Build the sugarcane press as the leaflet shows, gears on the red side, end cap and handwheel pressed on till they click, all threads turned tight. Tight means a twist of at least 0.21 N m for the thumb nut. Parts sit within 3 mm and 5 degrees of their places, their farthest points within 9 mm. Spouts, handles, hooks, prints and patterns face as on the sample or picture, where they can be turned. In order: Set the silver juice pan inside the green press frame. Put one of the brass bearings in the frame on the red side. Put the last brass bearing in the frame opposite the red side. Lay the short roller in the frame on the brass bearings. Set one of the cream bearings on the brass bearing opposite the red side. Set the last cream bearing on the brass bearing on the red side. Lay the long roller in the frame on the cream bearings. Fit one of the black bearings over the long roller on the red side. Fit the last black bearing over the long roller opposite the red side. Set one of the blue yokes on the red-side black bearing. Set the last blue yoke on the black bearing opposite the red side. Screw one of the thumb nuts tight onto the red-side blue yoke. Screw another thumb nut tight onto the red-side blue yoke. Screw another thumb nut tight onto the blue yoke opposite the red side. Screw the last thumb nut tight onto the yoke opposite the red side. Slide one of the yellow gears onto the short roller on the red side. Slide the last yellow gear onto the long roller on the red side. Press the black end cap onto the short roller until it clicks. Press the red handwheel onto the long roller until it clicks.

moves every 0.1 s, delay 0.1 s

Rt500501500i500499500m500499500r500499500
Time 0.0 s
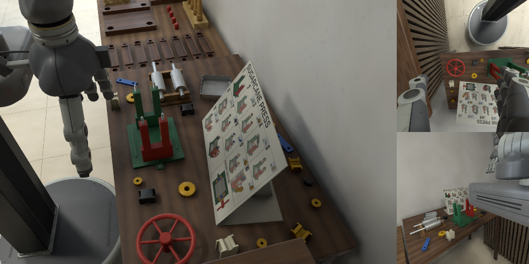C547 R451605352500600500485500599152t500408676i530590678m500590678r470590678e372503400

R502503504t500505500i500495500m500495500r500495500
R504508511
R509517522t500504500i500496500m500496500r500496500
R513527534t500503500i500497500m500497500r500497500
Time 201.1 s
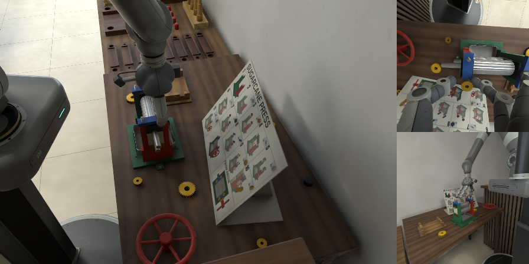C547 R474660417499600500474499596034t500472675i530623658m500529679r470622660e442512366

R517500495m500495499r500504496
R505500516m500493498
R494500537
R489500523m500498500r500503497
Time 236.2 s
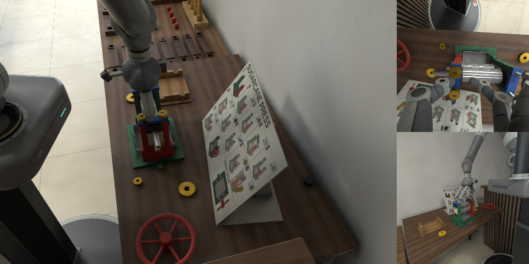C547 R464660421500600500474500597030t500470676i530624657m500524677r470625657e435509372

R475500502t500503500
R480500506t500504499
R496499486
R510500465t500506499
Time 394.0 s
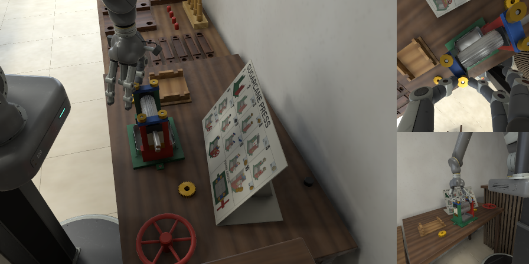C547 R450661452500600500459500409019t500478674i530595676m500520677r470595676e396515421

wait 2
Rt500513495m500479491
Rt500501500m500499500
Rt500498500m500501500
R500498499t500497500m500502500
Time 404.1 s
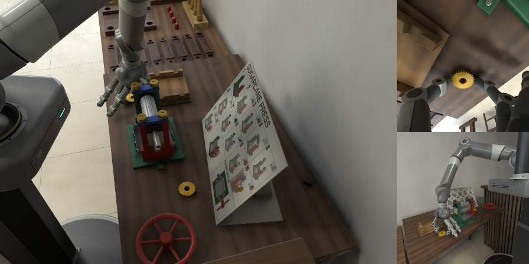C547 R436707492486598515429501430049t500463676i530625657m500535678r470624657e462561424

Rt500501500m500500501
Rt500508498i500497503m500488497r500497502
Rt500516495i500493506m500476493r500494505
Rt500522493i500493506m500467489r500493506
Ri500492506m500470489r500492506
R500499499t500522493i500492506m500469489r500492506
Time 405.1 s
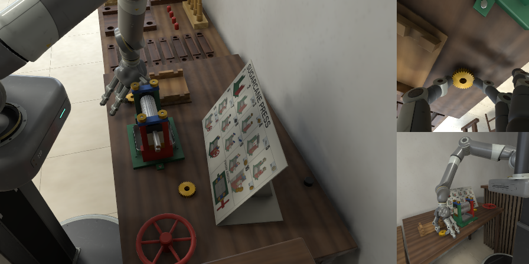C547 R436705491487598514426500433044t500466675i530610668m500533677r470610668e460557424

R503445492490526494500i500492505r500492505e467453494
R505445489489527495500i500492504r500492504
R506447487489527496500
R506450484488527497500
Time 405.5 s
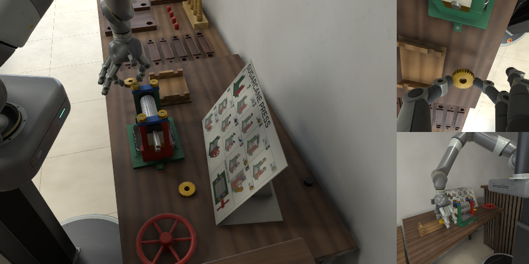C547 R438682488499600503407500464044t500466675i530601674m500533677r470600674e446537422

R507453481487527498500i500496501r500497501
R508458478487527500500
R508463473487527501500
R510468468487527502500
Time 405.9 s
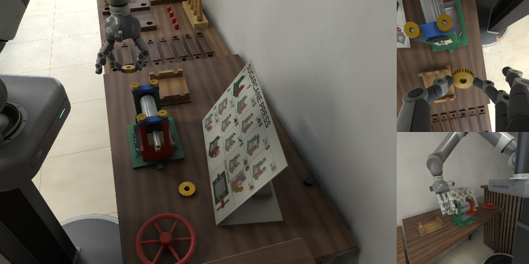C547 R441661479499599486400500505043t500466675i530595676m500533677r470596676e439526415

R511473464488527503500
R513479461488527504500
R513485458488527506500
R513489457489527507500
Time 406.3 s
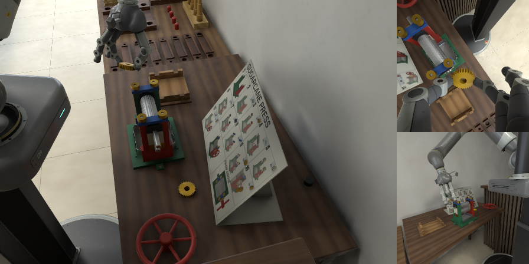C547 R444650466489596474408500539043t500466675i530594676m500533677r470595676e438521408

R514490457490527508500
R514491456491527508500
R514492456492527509500
R514493457493527510500
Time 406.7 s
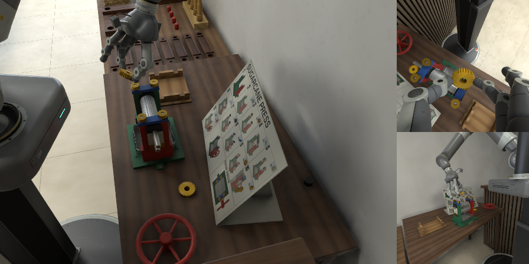C547 R449645447467589469431500573043t500466675i530594676m500533677r470595676e442519398

R514493458494526511500
R514494459495524511500
R514495460496524510500
R513497461497523510500
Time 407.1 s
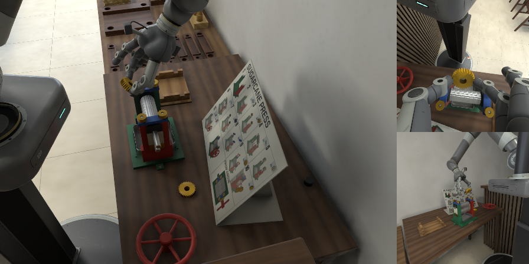C547 R456641427441579482470499595043t500466675i530594676m500533677r470595676e447519387

R513499462498522510500
R514501463500522510500
R514504464500521509500
R513508465501520509500e516511477
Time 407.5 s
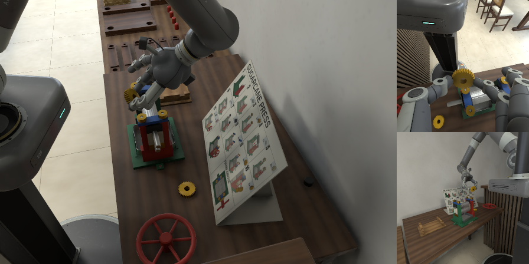C547 R461640411427568504505500600043t500466675i530594676m500533677r470595676e453520375

R513512467502520509500
R513517470502520509500
R513522472502520508500
R511527475504521508500
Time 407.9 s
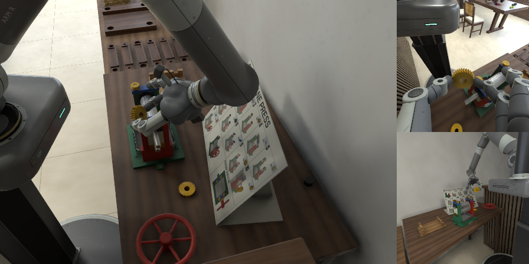C547 R467645397424558529536500593043t500466675i530594676m500533677r470595676e461527363

R510531480505521507500
R509535483505521507500
R508539487505521507500
R507542492506521506500
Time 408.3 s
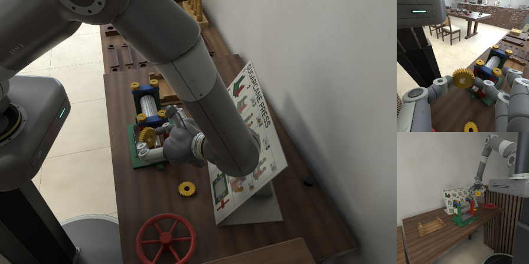C547 R472658388431545556563500578043t500466675i530594676m500533677r470595676e471541349

R505543497507522505500e515544469
R503544505507523505500
R500545513507523504500
R497537519507520503500
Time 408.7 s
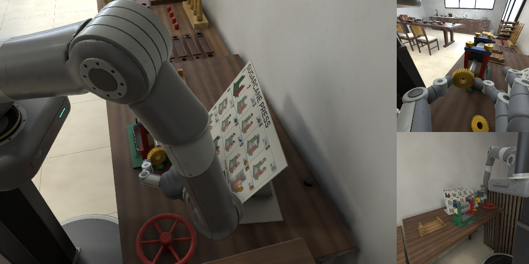C547 R475677387450532580585501553043t500466675i530594676m500533677r470595676e478561335

R495524522505516502500
R494512521503512501500
R495505516502508500500
R497502510501504499500
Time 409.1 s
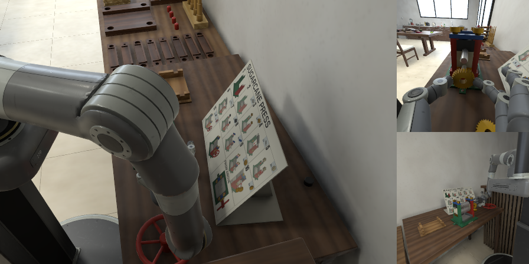C547 R473689396470522593595501530043t500466675i530594676m500533677r470595676e479576326

R498500505501502500500
hold
hold
hold
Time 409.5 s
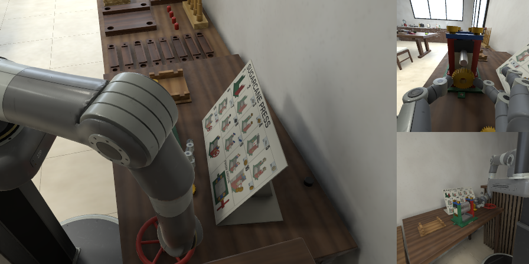C547 R473689399474521594596500526043t500466675i530594676m500533677r470595676e478577325

R499501503
R497502505
R497501505e502502504
R498500504e502500505
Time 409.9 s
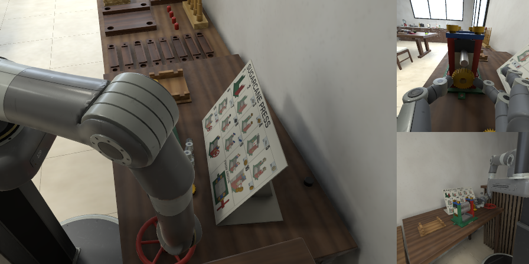C547 R472690400474521594596500526043t500466675i530594676m500533677r470595676e479577326

R499499503
R499499503
R499500504
R499500504
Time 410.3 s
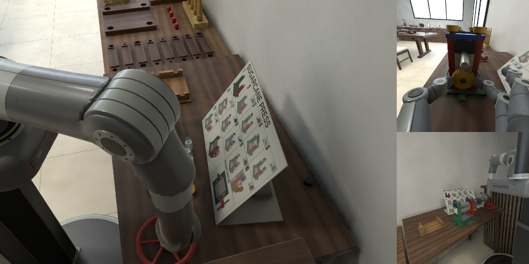C547 R471689402474521594596500526043t500466675i530594676m500533677r470595676e479577327

hold
R500500501
hold
hold
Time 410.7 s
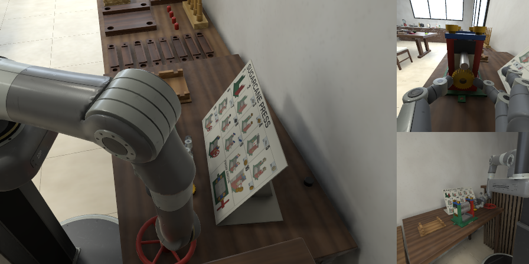C547 R471690402474521594596500526043t500466675i530594676m500533677r470595676e479577327

R498499506
R497499511
R497500510
R498499507
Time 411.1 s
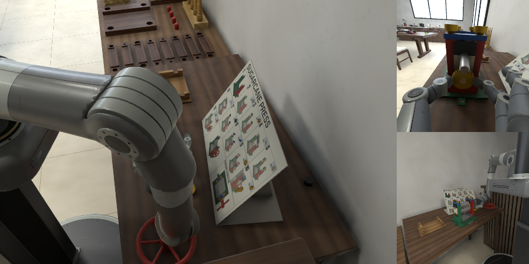C547 R471690405474521594596500527044t500466675i530594676m500533677r470595676e480577328

R499499504
R499499503
hold
hold
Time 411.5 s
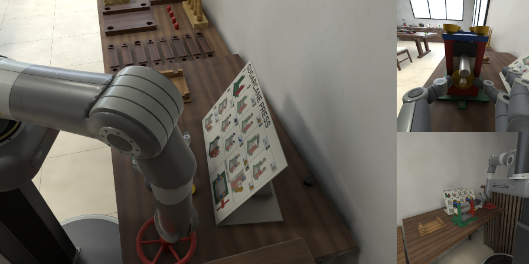C547 R470690407474521594596500526044t500466675i530594676m500533677r470595676e480577329

hold
R500500501t500511498m500483496
R499500502t500499500m500499500
Rt500498500m500501500
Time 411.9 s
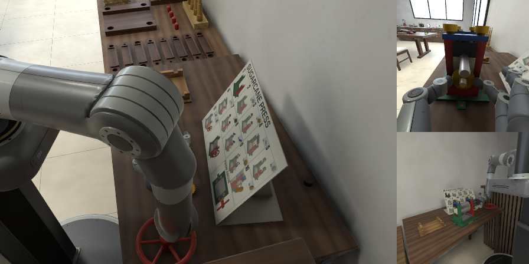C547 R470690407474521594596500526044t500466675i530594676m500533677r470595676e480577329

R500500499t500497500m500502500
R501500497499499499500t500497500m500503500
R503501493498497499500t500492500i500509496m500507500r500508496
R508506489494493498500i500519490m500507500r500517491
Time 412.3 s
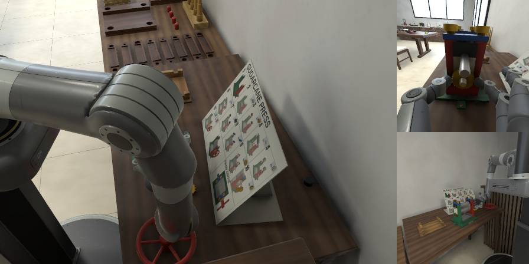C547 R470690407474521594596500527050t500463676i530594676m500536678r470595676e480577330

R511510485489488496500i500518490r500517490
R509508481485483493500i500516490r500516489
R506505476483480491500i500513491r500514489
R503501475483480490500i500511492e499466540
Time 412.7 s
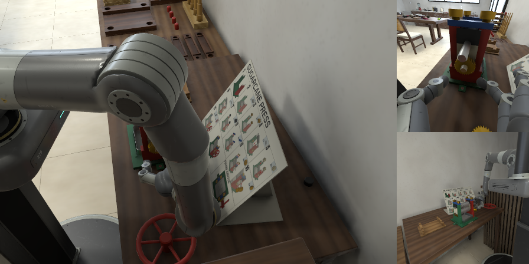C547 R473693399458540581589499546063t500456675i530615665m500542678r470615665e482571338

R501498475483480489500
R501497476484480488500i500503497r500504497
R502497478486480487500
R508498481487479485500
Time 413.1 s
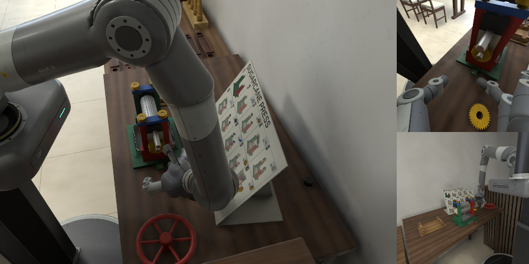C547 R474693387447565554571500570063t500456675i530622659m500542678r470624657e480556354

R514499485487479485500i500504496
R519501493488480484500
R523504501490480483500
R525506506492479482500
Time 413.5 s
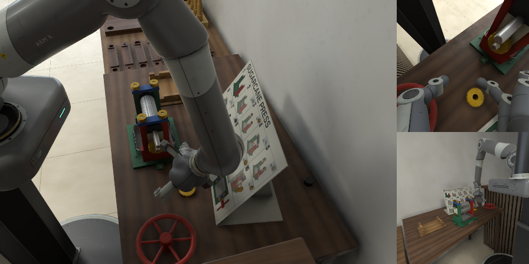C547 R480694382451582529550500586063t500456675i530622660m500542678r470625657e476546368

R524507509493479481500
R521508510494482483500
R516508509496486486500
R511508507498490490500
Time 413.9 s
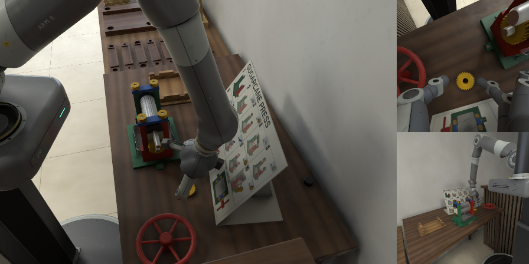C547 R491698385471595506520500598063t500456675i530622660m500542678r470625657e472542380

R507507504499493493500
R503505502500496496500
R500502501500499498500
hold
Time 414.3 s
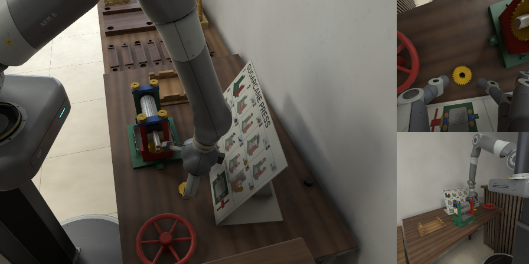C547 R494700386479598502511500599063t500456675i530622660m500542678r470625657e471541384

hold
R499506500500499500500
R498511500e504508504
R497513500500499499500
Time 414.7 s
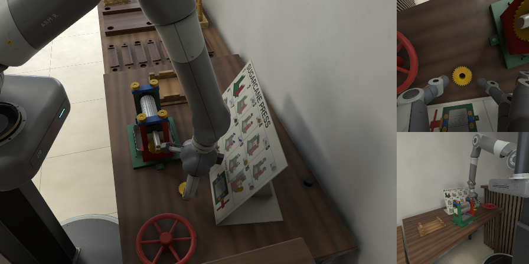C547 R494702386479598502511500599063t500456675i530622660m500542678r470625657e471542384

R497513501
R498510500500500500500
R499506500
R499503500
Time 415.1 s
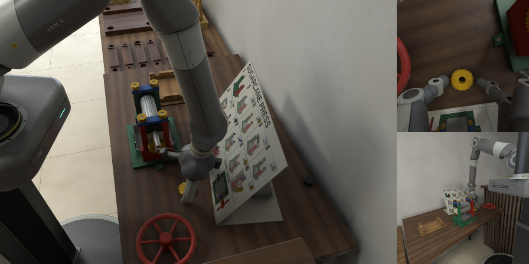C547 R493707387480598502510500599063t500456675i530622660m500542678r470625657e473546385

R499502500
hold
hold
Rt500505501i500503497m500496501
Rt500505500
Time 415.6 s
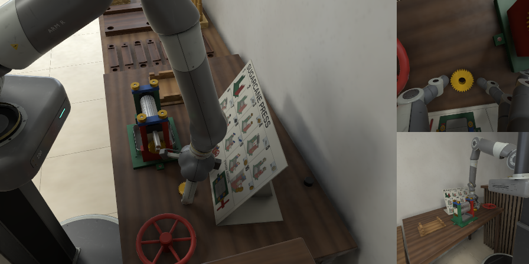C547 R493707387480598502510500599063t500456675i530622660m500542678r470625657e474546385

Rm500495500
Rt500505500m500495500
Rt500505500m500495500
Rm500495500
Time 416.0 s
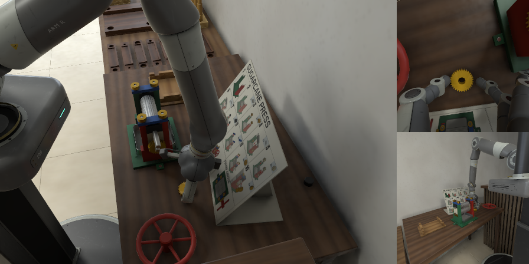C547 R493707387480598502510500599057t500460676i530621660m500540678r470625657e474546385

R500502500t500505500m500495500
Rt500505500m500495500
Rt500505500m500495500
Rt500505500m500495500
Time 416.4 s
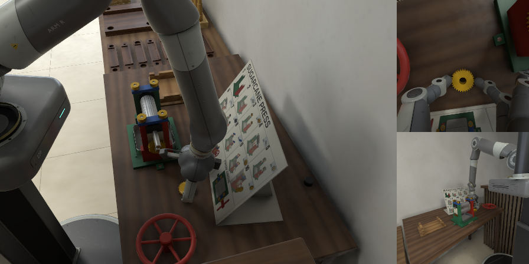C547 R493707387480598502510500599049t500463676i530621660m500536678r470625657e474546385

Rt500505500m500499500
R500502501t500507498i500502498m500489497r500497502
Rt500515496i500499501m500477493r500493506
Rt500521493i500495504m500467488r500493506
Rt500521493i500493505m500469489r500492506
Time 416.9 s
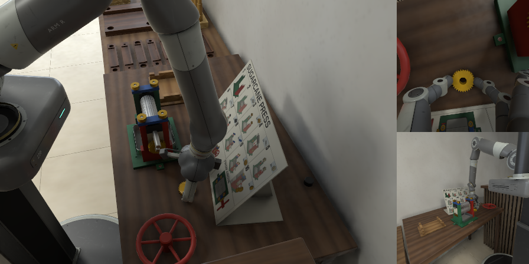C547 R493707386480598502510500599045t500465676i530620661m500534678r470623658e474546385

Rt500523493i500492506r500492506e504501487
Rt500522493i500492506r500492506e505500479
R500502500i500492505m500469490r500492505e505501479
Ri500495503r500492505e504501480
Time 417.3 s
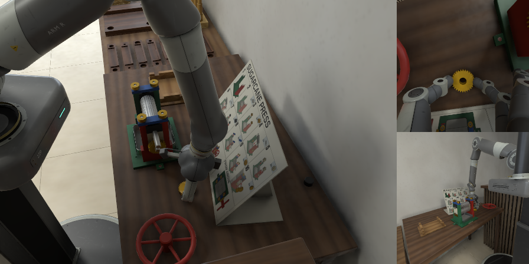C547 R493707387480598501510501599043t500466675i530612668m500532677r470612666e475546382

Rr500492505e504502479
Ri500496502r500492505e504502479
Ri500495503r500492504e504503479
R500501500e503502482
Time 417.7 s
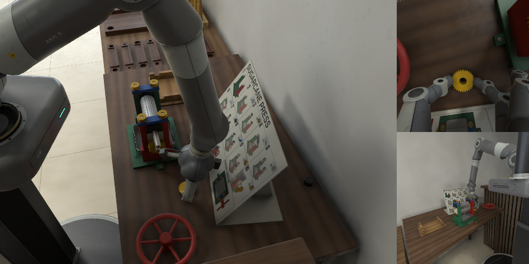C547 R493707387480598501510501599043t500466675i530606671m500532677r470604672e476547374

R500499500501499499500i500496502r500495502e500500490
R501497500501497498500
R501492499500495497500
R503488497500493495500i500498501r500498501
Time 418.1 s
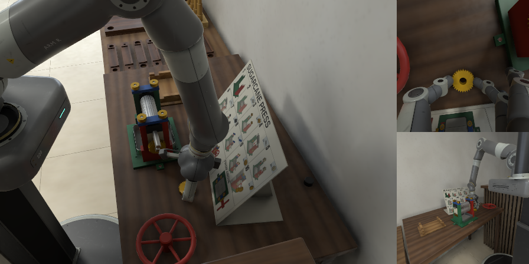C547 R493707387481598502508500600043t500466675i530600674m500532677r470597675e476546370

R506485494500490492500
R508483491500488489500
R509484490500487488500
R510486490501486489500
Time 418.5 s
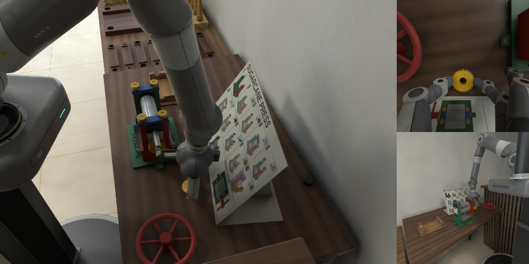C547 R496701384493600500494500600043t500466675i530598675m500532677r470595676e471538371

R510487489502486489500
R510488488503486489500
R510488489503487489500
R510488490503487490500
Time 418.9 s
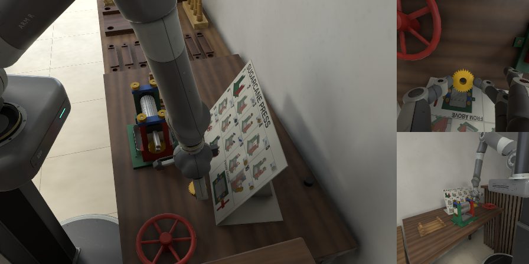C547 R500695379510600503473500596043t500466675i530598675m500532677r470595676e465532368

R508487492504486490500
R508486493505486490500
R507486493506487490500
R505485495506487491500
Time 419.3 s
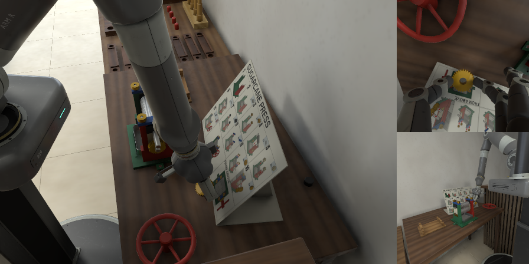C547 R505689376523596512453500588043t500466675i530598675m500532677r470595676e461528360

R503484498506487491500
R501485501507487491500
R499485503508486492500e486501459
R497486504508486492500e485503457
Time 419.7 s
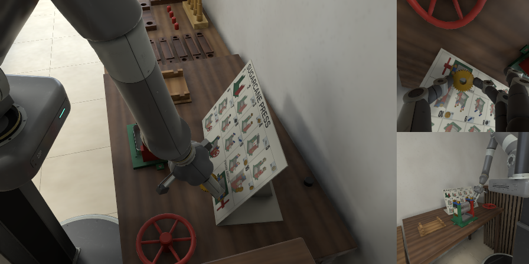C547 R506682375533591526437501577043t500466675i530598675m500532677r470595676e456525344

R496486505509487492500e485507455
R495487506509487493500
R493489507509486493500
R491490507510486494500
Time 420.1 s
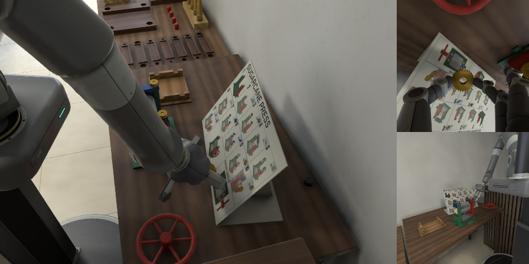C547 R505676378535583543422501563043t500466675i530598675m500532677r470595676e449527327

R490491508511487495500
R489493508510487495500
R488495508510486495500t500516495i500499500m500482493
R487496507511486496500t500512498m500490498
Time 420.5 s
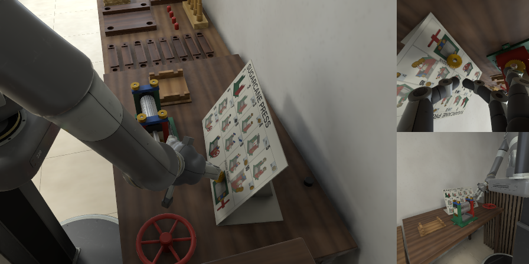C547 R500671382532572561411500545000t500483670i530598675m500505669r470595676e445531316

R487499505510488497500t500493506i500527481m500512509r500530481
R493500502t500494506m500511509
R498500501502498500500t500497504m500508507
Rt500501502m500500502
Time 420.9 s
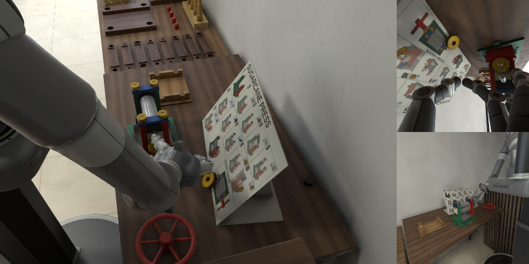C547 R496670384524562574405500531006t500482674i530616663m500512676r470617664e447536312

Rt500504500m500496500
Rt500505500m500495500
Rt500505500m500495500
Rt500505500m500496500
